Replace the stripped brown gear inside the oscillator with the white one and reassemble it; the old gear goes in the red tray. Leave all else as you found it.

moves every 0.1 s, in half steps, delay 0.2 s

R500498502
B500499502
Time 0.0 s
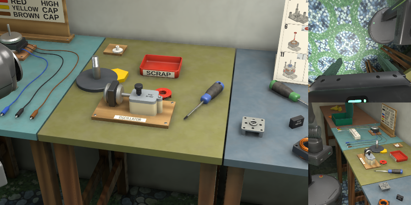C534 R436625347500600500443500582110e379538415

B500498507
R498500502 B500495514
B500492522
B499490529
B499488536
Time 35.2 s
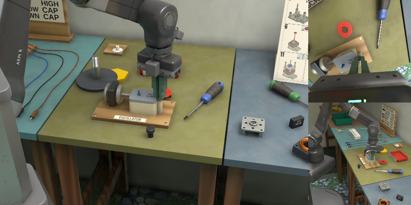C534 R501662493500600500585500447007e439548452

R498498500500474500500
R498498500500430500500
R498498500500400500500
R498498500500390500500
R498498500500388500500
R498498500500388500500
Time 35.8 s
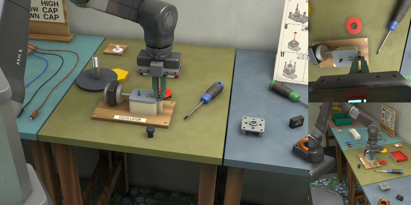C534 R501662493500600500600500499007e439548452

R498498500500388500500
R498498500500388500500
R498498500500388500500
R498498500500388500500
R498498500500388500500
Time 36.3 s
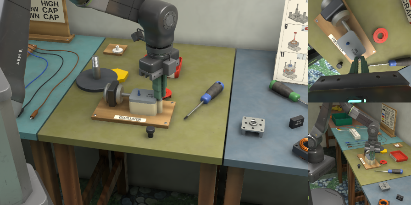C534 R501662493500600500551500586007e439548452

R498498500500388500500
R498498498500388500500
R498498498500388500500
R498498498500390500500
R498498498500390500500
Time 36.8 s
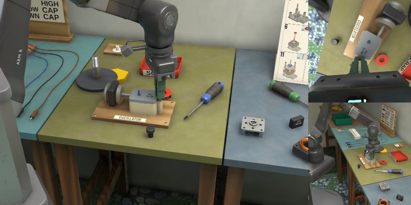C534 R501662493500600500450500587007e439548452

R498498498500388500500
R498498498500388500500
R498498498500388500500
R498498498500388500500
R498498498500388498500
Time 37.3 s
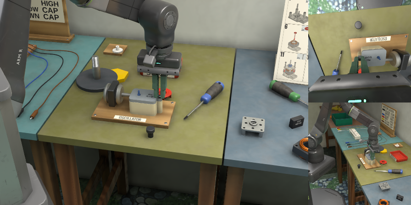C534 R501662493500600500400500501007e439548452

R498498498500388498500
R498498498500388500500
R500498498500388500500
R500498498500388500500
R500498498500388500500
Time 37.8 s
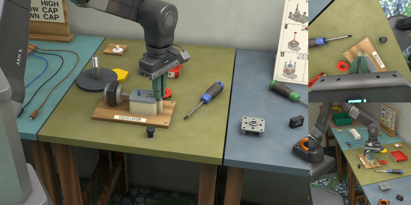C534 R501662493500600500449500414007e439548452

R500498498500388500500
R500498500500388500500
R500498500500414500500
R500498500500458500500
hold
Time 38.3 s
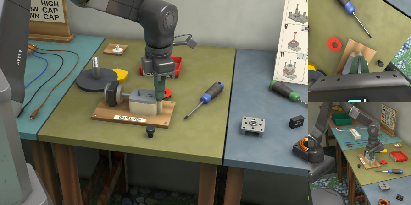C534 R501662493500600500540500408007e439548452

hold
R500498500500502500510
R500498500500502500509
hold
hold
hold
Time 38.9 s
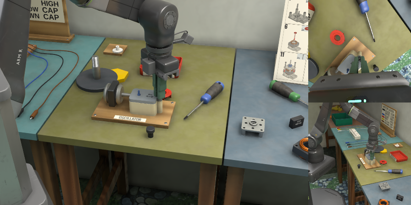C534 R501662493500600500556500417007e439548452

hold
R498500498500508498500
R498500498500546498500
R498498500500588500500
R498498500502608500500
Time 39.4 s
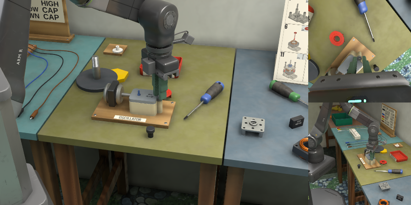C534 R501662493500600500544499410016e439548452

R498500498500612500500
R498500498500612500500
R498500500500612500500
R498498500500612500500
R498498500500612500500
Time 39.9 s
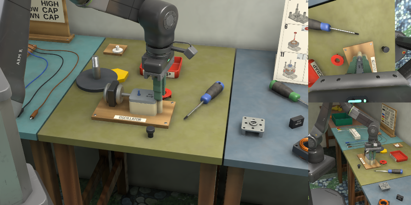C534 R501662493500600500445500416016e439548452

R498498498500610500500
R498498498500610500500
R498500498500612500500
R500500500500612500500
R500498500500612500500
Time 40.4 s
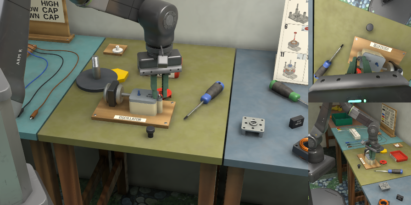C534 R501662493500600500400500505016e439548452

R498498500500612500500
R498498498500612500500
R498500498500612500500
R498500498500612500500
R498500500500612500500
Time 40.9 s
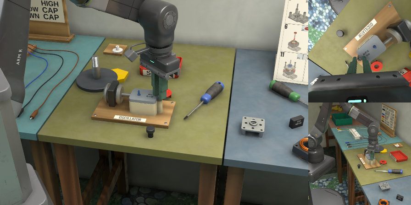C534 R501662493500600500455500589016e439548452

R498498500500612500500
R498498500500612500500
R498498500500612500500
R500500498500612500500
R500500498500610500500
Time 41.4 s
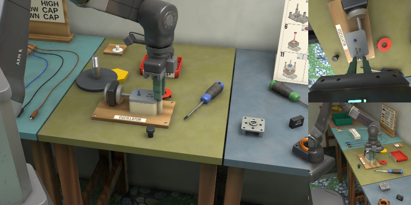C534 R501662493500600500555500584016e439548452

R498498500500610500500
R498498500500612498500
R498498498500612498500
R498500498500612500500
R498500500500604500500
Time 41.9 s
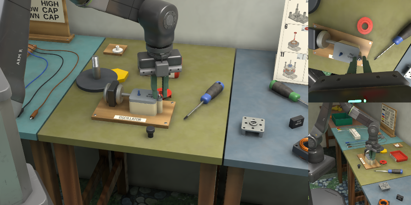C534 R501662493500600500600500495016e439548452

R500500500500566500500
hold
R498498498
R498498498500500500484
hold
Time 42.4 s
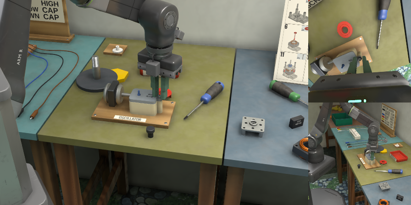C534 R501662493500600500585500447016e439548452

hold
hold
hold
hold
R498498500500492498500
R498498500500456498500
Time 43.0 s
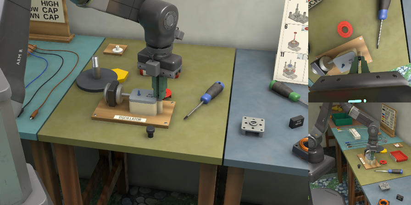C534 R501662493499600500585500447008e439548452

R498498500500418500500
R498498500500400500500
R498498500500398500500
R498498500500398500500
R498498500500396500500
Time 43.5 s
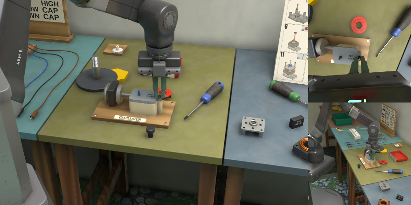C534 R501662493500600499599500514008e439548452

R498498500500396500500
R498498500500398500500
R498498500500398500500
R498498500500396500500
R498498500500396500500
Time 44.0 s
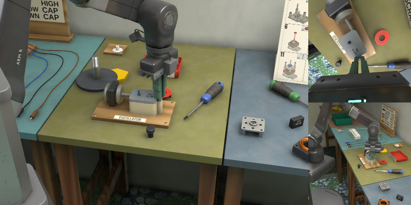C534 R501662493500600500545500590008e439548452

R498498498500396500500
R498498498500396500500
R498498498500396500500
R498498498500398500500
R498498498498398500500
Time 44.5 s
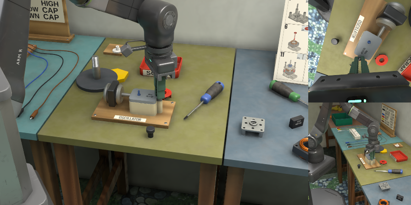C534 R501662493500600500451500587008e438548452

R498498498498396500500
R498498498500396500500
R498498498500396500500
R498498498498396500500
R498498498498398500500
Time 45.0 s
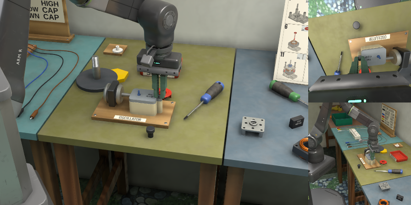C534 R501662493500600500400500509008e438548452

R498500498500398500500
R498500500500396500500
R498498500500396500500
R500498500500396500500
R500498498500404500500
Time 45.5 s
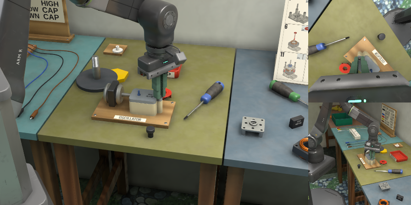C534 R501662493500600500437500423008e439548452

R498498498500440500500
R498496498
hold
R500498500500500500500
hold
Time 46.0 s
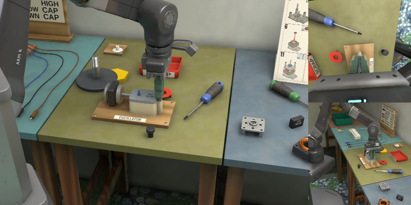C534 R501661493500600500477500403008e438548452

hold
R498488498
R498476498
R498472500
R500472498
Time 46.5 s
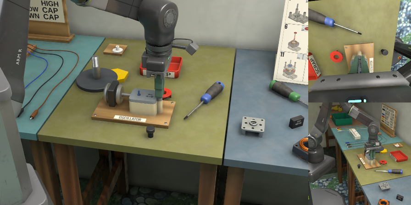C534 R501660493500600500478500403008e438548452

R501468490
R505470477
R513488454
R519512435
R522536425
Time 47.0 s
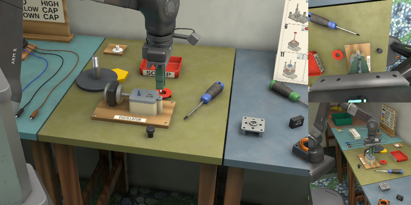C534 R503653488500600500478500403008e436545446

R522552425
R519558435
R513554452
R507546471
R502538486
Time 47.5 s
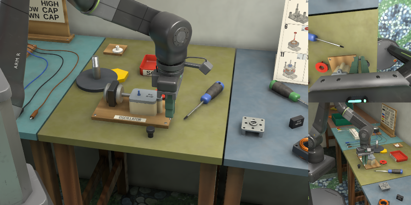C534 R508666470500600500477500403008e443547444

R499532494
R498524498
R498514500
R498508500
hold
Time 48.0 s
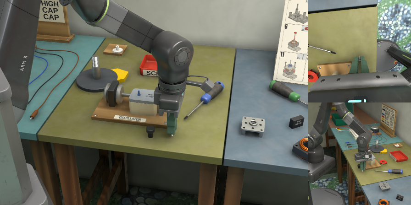C534 R509674468500600500478500403008e447549446

hold
R498500500
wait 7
R498498500500500500510
hold
hold
hold
R498496500
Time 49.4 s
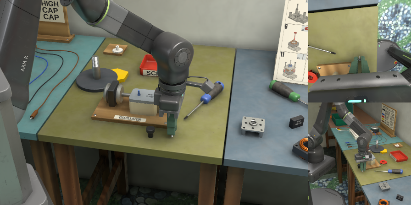C534 R509674468500600500478499403018e447550446

R498480498
R498462500502500500540
R494446505502500500540
R488436516500500500534
R474430537
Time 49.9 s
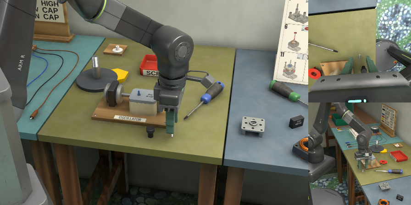C534 R508667469500600500478500403058e443547443

R460430557
R448444574
R443466581
R447492581
R454512570
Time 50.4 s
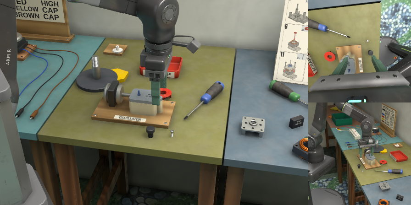C534 R499652482500600500478500403073e433543442

R467530546
R481540524
R491540509
R496536502
R498528498
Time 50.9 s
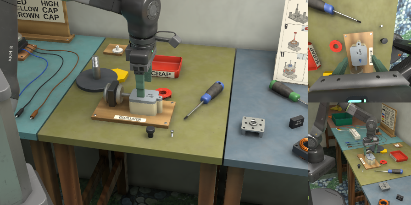C534 R490659496500600500478500403073e432545450

R500522498
hold
hold
R498498500500498498480
hold
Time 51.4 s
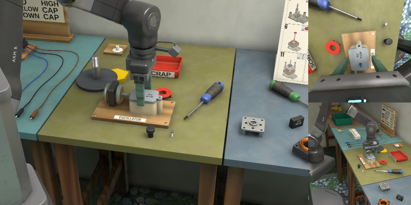C534 R491664496500600500478500403073e434547452

R498500500500500500500
hold
hold
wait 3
R500490498
R500480498
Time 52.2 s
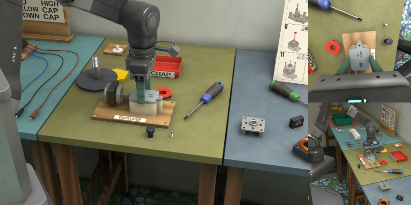C534 R490664496500600500478500402057e433547452

R498472498
R498470498
R498470500
R498468502
R495460513
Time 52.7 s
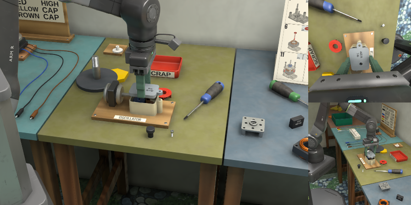C534 R491658496500600500478500402057e432545450

R493458529
R489472560
R484492588
R481516599
R481534597
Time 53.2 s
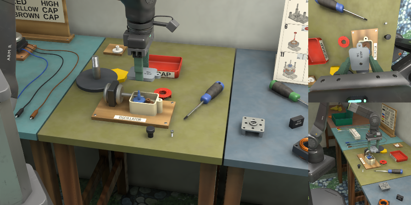C534 R489650509500600500478500402057e430546453

R484548584
R485556566
R491556541
R496552521
R499542506
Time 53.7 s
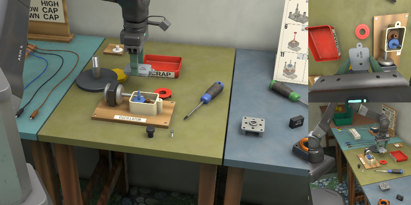C534 R485661528500600499478499402057e433553467

R498534500
R498528498
R498528498
R500524498
R500518498
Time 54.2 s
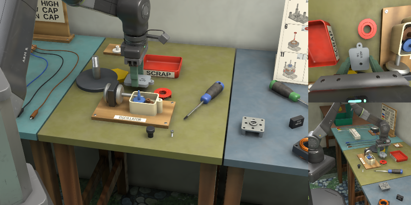C534 R485673530500600500478500402057e436559474

R500510498
R500506498
hold
hold
hold
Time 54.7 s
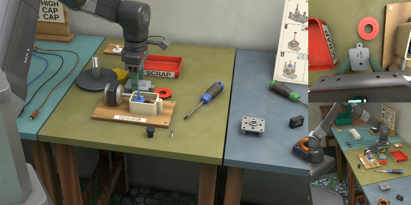C534 R485676530500600500478500402057e436560476

hold
R498500498500500500516
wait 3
R500496498
R500486498
R500476498
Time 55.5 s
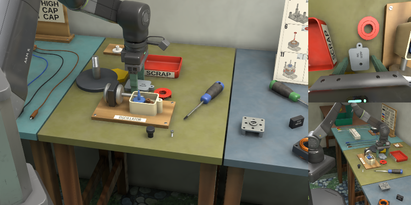C534 R485676530500600500478500402073e436560476

R498468498
R498462498500500500460
R499452492500500500460
R502444480500500500460
R501438460
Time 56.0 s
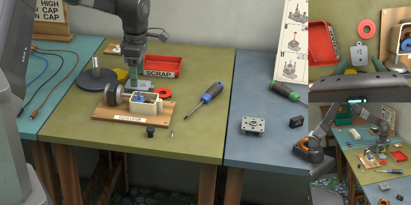C534 R485667530500600500478500402073e434556472

R501436439
R503442423
R504452413500500500460
R504468415500500500472
R503482419
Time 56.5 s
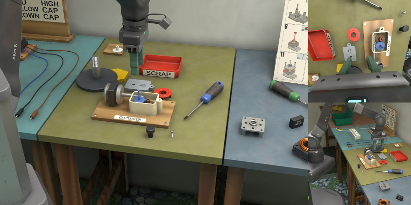C534 R486652513500600500478500402031e429547455

R502498431
R502512447
R500520468
R500522484
R499518494
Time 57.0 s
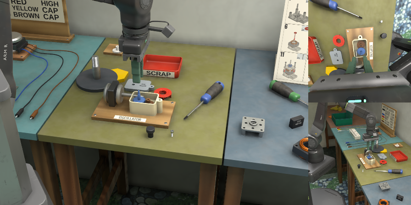C534 R487652497500600500478500402021e427543446

R498514498
R498508500
hold
hold
hold
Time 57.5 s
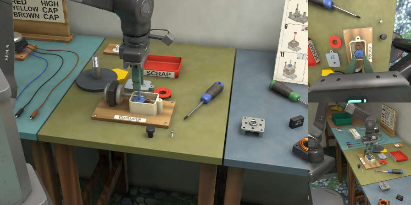C534 R487656496500600500478500402021e428544448

R498510500
R498522500
R498532498
R498536498
R500530498
R500520500
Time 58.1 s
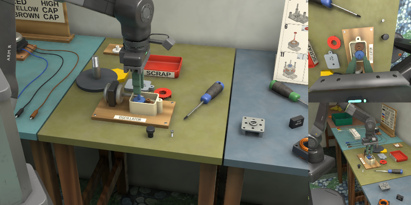C534 R487661496500600500478500402021e431545451

R498510498
hold
hold
R500498500500500500486
hold
